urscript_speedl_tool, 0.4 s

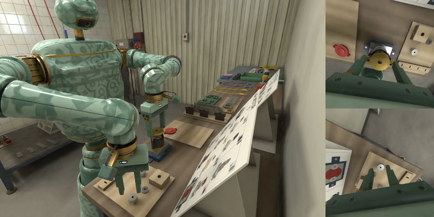R -106 356 321, 0 100 0, -100 0 -9, 34. L -41 320 566, 0 100 0, -56 0 -83, 74. Base. Camera 433, -2 38 93, 100 5 0

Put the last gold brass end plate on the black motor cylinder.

speedl(in_tool([0.000, 0.000, 0.000, 0.00, 0.00, 0.00]), a=5) # right
rq_move(177) # right
speedl(in_tool([0.001, -0.002, 0.025, 0.00, 0.00, 0.00]), a=5) # left
rq_move(103) # left
set_base([0.000, 0.000, 0.000])
